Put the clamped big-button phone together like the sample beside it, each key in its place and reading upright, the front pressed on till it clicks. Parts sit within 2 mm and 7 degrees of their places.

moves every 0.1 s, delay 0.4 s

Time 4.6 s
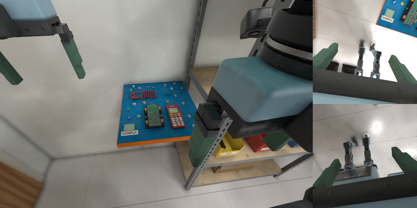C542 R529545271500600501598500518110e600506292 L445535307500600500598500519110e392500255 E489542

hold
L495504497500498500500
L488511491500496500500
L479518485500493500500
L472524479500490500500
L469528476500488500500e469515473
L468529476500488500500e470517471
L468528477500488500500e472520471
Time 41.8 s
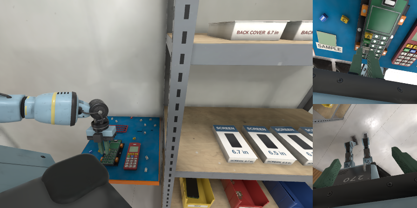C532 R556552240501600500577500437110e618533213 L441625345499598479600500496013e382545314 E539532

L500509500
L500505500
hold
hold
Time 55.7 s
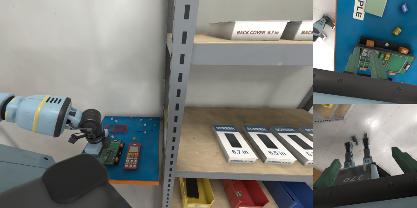C532 R556552240501600500577500437110e618533213 L440628340499600501504499600023e380536309 E539532

L529500548500497500500
L530500549500497500500
L530500549500497500500
L530500549501498500500e543539525
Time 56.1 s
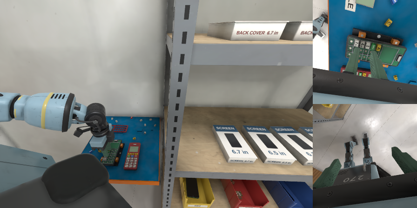C532 R556552240501600500577500437110e618533214 L446625350499600501503499600023e384548316 E539532

L530500549501498500500e548528524
L530500550501498500500
L530502549501497500500
L529507547
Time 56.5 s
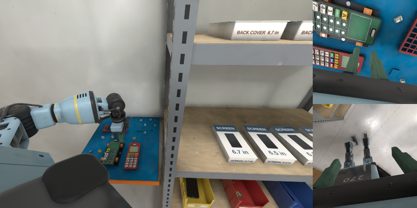C532 R556552240501600500577499437110e618533214 L459625371500600500499500600023e400570327 E539532

L526510543501498501500
L521516536502498501500
L514517527
L506510514
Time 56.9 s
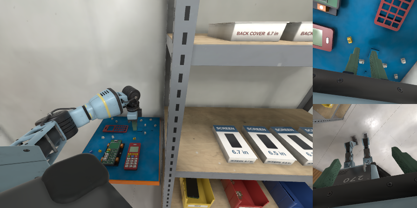C532 R557552240501600500577499437110e618533214 L473626393500600500495500600023e424577337 E539532

L501503505
hold
hold
hold
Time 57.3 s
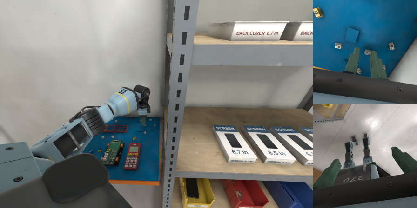C532 R557552240501600500577499437110e618533213 L481632406500600500493500600023e441576340 E539532

L499505501
L499510501
L500509500
L500506500
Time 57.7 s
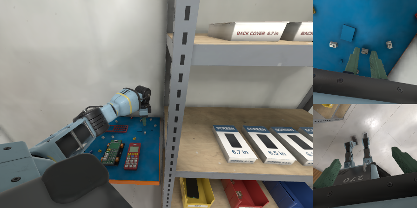C532 R557552240501600500577500437110e618533214 L481632406499600501493499600023e441577340 E539532

hold
hold
hold
L500500500500500500487
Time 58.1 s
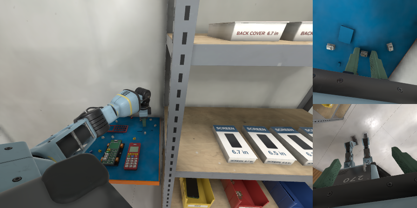C532 R557552240501600500577500437110e618533213 L481635407499600502493498600023e442578340 E539532

hold
hold
hold
L500496500
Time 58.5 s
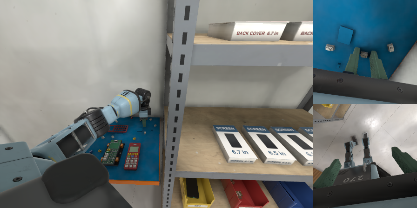C532 R557552240501600500577500437110e618533214 L481636407499600502493498600021e442578340 E539532

L500488500500500500497
L497480493500496500500
L490475481500489500500
L481479469500482500500
L476490460499476500500
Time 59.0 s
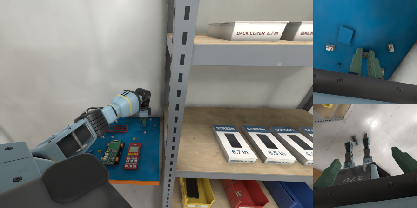C532 R557552240501600500577500437110e618533213 L481635407499600502493498600013e441577340 E539532

L473498454499473500500
L472501451500470499500
L470501448500469499500
L469500446499468500500
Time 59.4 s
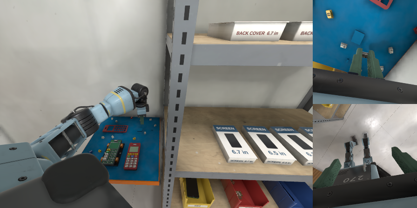C532 R557552240501600500577500437110e618533214 L475626397499600502473498596013e423577336 E539532

L470500446499468500500
L470501447499469500500
L470501447499469499500
L470500446499468499500
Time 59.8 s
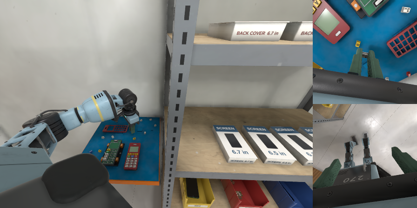C532 R557552240501600500577500437110e618533213 L463626375499600502434497575013e399571327 E539532

L471500449499470500500
L476500459499475500500e491454479
L484500471499482499500
L492500486499491499500
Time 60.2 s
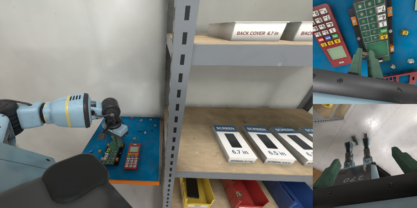C532 R557552240501600500577500437110e618533213 L450626352499600502407498537013e384546316 E539532

hold
hold
hold
hold
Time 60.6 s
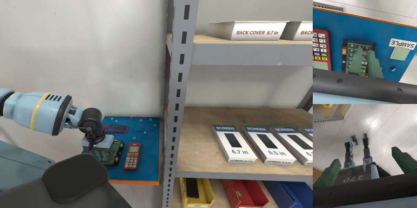C532 R556552240501600500577500437110e618533214 L441626336499600501400499505013e381531309 E539532

L500506500
L500511500
L500510500
L500506501
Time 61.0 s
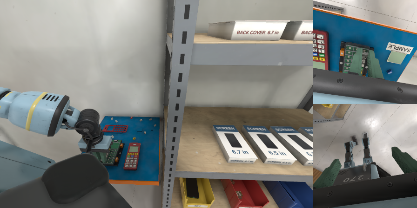C532 R556552240501600500577500437110e618533213 L440626336499600500400499504013e381531309 E539532

hold
hold
hold
L500500500500500500510
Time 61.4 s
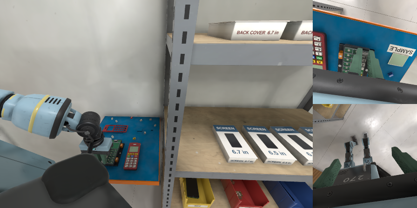C532 R556552240501600500577500437110e618533213 L440629336499600500400499505013e381533310 E539532

hold
hold
hold
L500496500
L500490500
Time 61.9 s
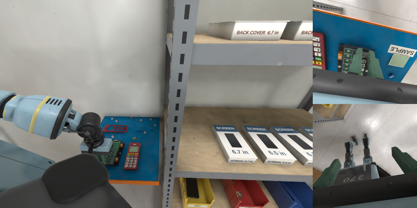C532 R556552240501600500577500437110e618533214 L440630336499600500400499505022e381533311 E539532

L497489505500503500500
L490494515500508500500
L482500527500514500500
L476504537500520500500
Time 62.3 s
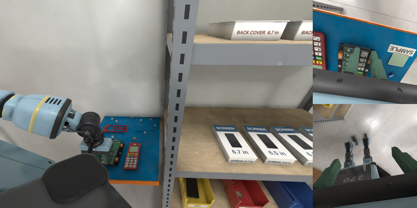C532 R556552240501600500577499437110e618533213 L440628336499600500400499505023e381532310 E539532

L475510538500521500500
L480517531500518500500
L487516520500512500500
L495508509
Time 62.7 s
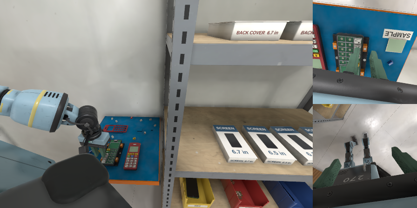C532 R556552240501600500577500437110e618533214 L433627347499600501403499525023e381531309 E539532

L499501502501501501500
L500500499
hold
hold
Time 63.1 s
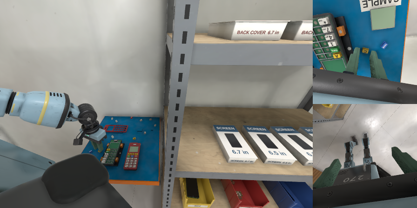C532 R556552240501600500577500437110e618533213 L427632356499600500409499542023e381535311 E539532

L500505500
L501509500
L501509499
L499506500
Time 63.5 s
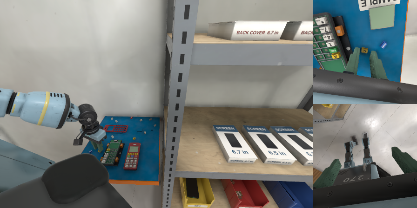C532 R556552240501600500577500437110e618533213 L427632356498600501409498542023e381535311 E539532

L499503500
hold
hold
L500500500500500500488
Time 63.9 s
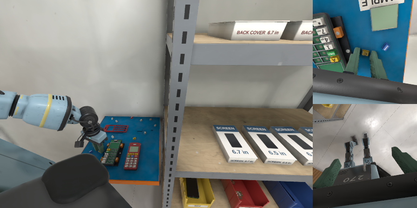C532 R556552240501600500577500437110e618533213 L427636356498600501409498542023e382537312 E539532

hold
hold
L500500500500500500497
L500498500
L500491500500500500497
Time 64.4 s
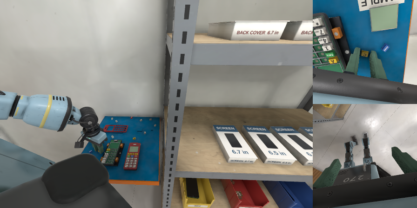C532 R556552240501600500577500437110e618533214 L427636356498600501409498542013e382537312 E539532

L502484500
L511478498500495500500
L524476496500488500500
L536484494500482500500
L543495493500479500500
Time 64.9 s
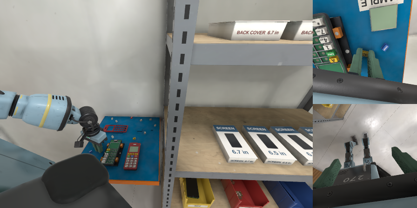C532 R556552240501600500577499437110e618533213 L427633356498600501409498542013e382535311 E539532

L538500494500481500500
L528500495500485499500
L516500497500491499500
L505500499500497500500
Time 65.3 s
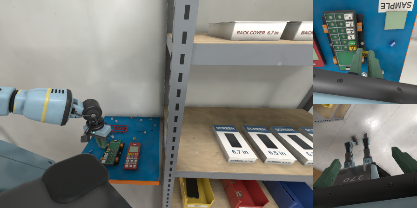C532 R556552240501600500577500437110e618533214 L439626354498600501403498523013e383542315 E539532

hold
hold
hold
hold
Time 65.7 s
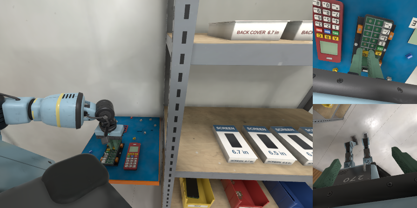C532 R556552240501600500577499437110e618533214 L450626352499600501400499504013e385550318 E539532

L500506500
L500512500
L500511500
L501506501
hold
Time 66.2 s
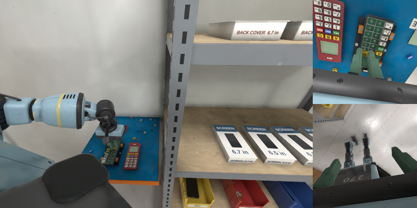C532 R556552240501600500577500437110e618533214 L450626352498600501400498504013e385550318 E539532

L500501500
hold
hold
L500500500500500500510
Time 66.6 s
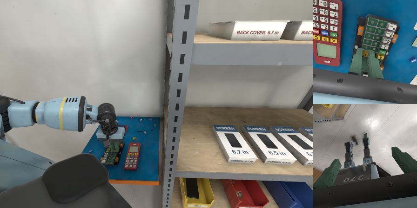C532 R556552240501600500577500437110e618533214 L450630352499600501400499504013e385552318 E539532

hold
hold
hold
L500499500
L500493500
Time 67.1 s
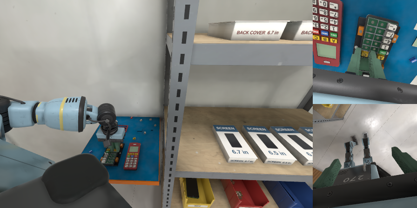C532 R556552240501600500577500437110e618533213 L450630352499600501400499504023e385552318 E539532

L500488502500499500500
L498491514502494500500
L497497528505487500500
L496500542507479501500
L495500553509474502500
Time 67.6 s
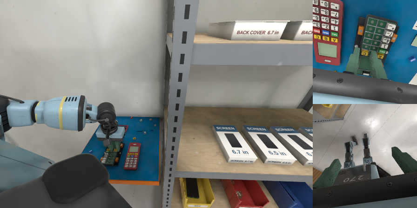C532 R556552240501600500577500437110e618533214 L450627352499600501400499504023e385551318 E539532

L494500558510472503500
L494500558510471504500e526535516
L495500558509471505500
L495500558509472506500
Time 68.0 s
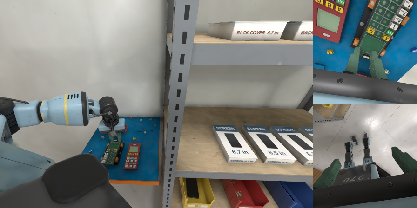C532 R556552240501600500577500437110e618533213 L448626370496599510403498475023e388559320 E539532

L495501555508474507500
L495501551507475507500
L496506544506478506500
L497515536504483506500
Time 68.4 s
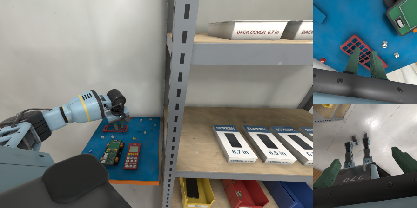C532 R556551240501600500577499437110e618533213 L445626395483597518423499436023e403574328 E539532

L498515525503489505500
L499507512502495503500
L499501503
L500500500501500500500
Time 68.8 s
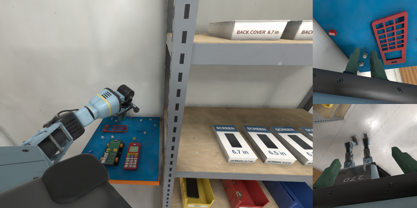C532 R556552240501600500577499437110e618533214 L443629414469593517448498415023e425578336 E539532

hold
hold
L504499502501512502495
L507498503503525504500
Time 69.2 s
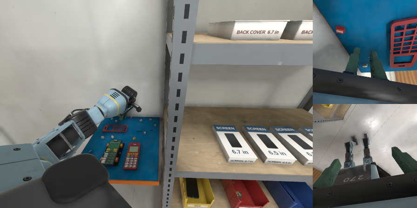C532 R556552240501600500577499437110e618533214 L443631417466592517452498412023e430578338 E539532

L510498505505537505500
L513499507507545505500
L514500508508549504500
L514501508508550503500
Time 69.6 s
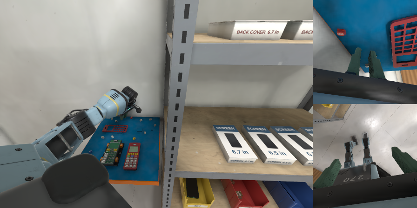C532 R556552240501600500577500437110e618533213 L445630418467591525437499422018e425579336 E539532

L515500508509550501500
L515500508509549499500
L512499508508541498500e483488494
L508499507506530497500
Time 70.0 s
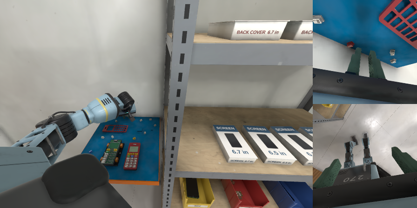C532 R556552240501600500577500437110e618533213 L451631421489585552401498483018e410577331 E539532

L504498505504516498500
hold
hold
hold
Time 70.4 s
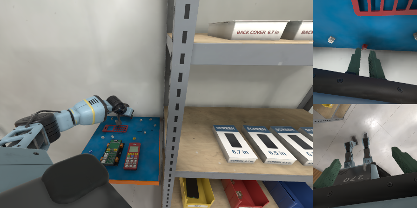C532 R556552240501600500577500437110e618533214 L456631424525578557410498543018e403573328 E539532

L500506502
L501511503499500500500
L501510502
L500505501
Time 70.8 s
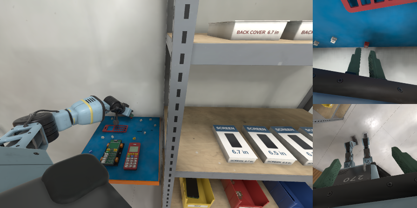C532 R556552240501600500577500437110e618533214 L456630424528577557412498547018e402573328 E539532

L500503500
hold
hold
hold
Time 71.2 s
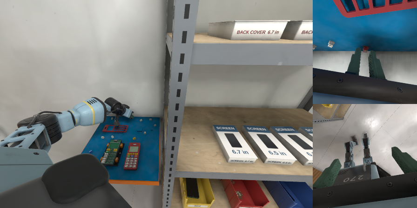C532 R556552240501600500577500437110e618533213 L457634425528578556412498547018e404575329 E539532

L500500500500500500490
hold
hold
hold
L500496500
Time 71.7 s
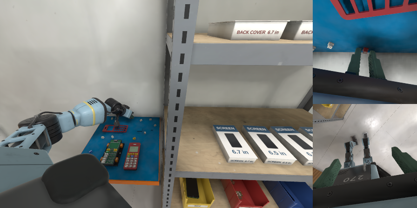C532 R556552240501600500577500437110e618533213 L457634425528578556412498547014e404575329 E539532

L500488500500500500497
L499479493500503500500
L498474480500508500500
L496478465500515500500
L496490452500521500500
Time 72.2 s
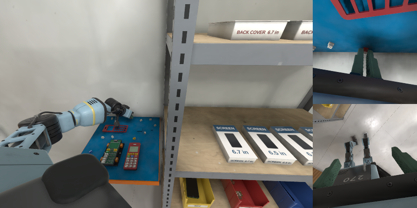C532 R556552240501600500577500437110e618533213 L457633425528578556412498547007e404574329 E539532

L495498445500524500500
L495501443499524499500
L495501443499524499500
L495501443500525500500
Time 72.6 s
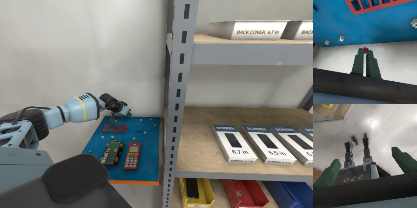C532 R556552240501600500577500437110e618533213 L456624414537578551420498560007e391563323 E539532

L495500443500525500500
L494501442499525500500
L494501442499525500500e488486481
L495501443499525500500
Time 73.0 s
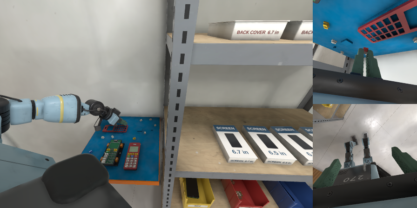C532 R556552240501600500577500437110e618533213 L453624390552578535447498585007e382545315 E539532

L496500449500522499500
L496500459500518499500
L498500473499512500500
L499501488499506500500
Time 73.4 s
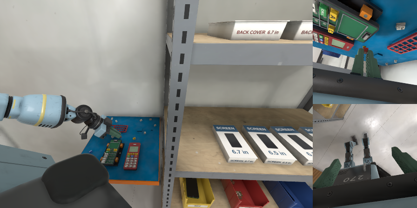C532 R556552240501600500577500437110e618533213 L451624364561578514481498598007e378537307 E539532

hold
hold
hold
L500504500
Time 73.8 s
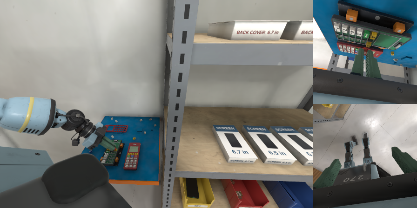C532 R556552240501600500577500437110e618533214 L450624349563578499503498600007e376535303 E539532

L500508500
L500508500
L500505500
L500503500
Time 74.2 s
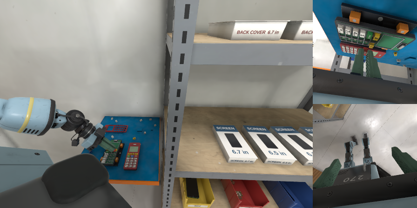C532 R556552240501600500577500437110e618533214 L450624349563578499504499600007e376535303 E539532

hold
hold
L499500500500500500516
hold
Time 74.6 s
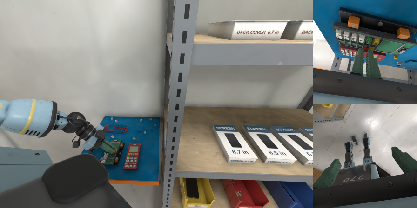C532 R556552240501600500577500437110e618533213 L450627349563578498504499600007e376537304 E539532

hold
hold
hold
hold
hold
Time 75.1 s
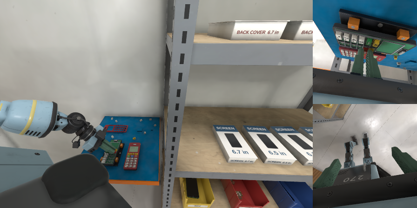C532 R556552240501600500577500437110e618533213 L449627349563578498504499600007e376537304 E539532

hold
L500499500
L500493500
L500488502500499502500
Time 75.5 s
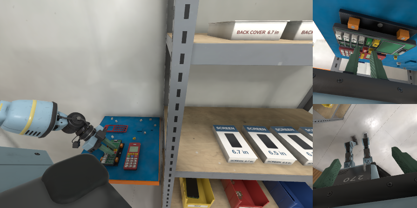C532 R556552240501600500577500437110e618533213 L449627349563578499504499600023e376537304 E539532

L496491510500492507500
L491497520499485513500
L488500527498482517500
L487500530497480518500
L487500530496479518500e515495518
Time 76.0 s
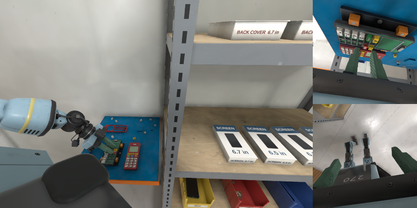C532 R556552240501600500577499437110e618533214 L449624350561579500502499600023e377533304 E539532

L488500529494479518500
L488500529493479517500
L488500528492480516500
L490502523493483513500
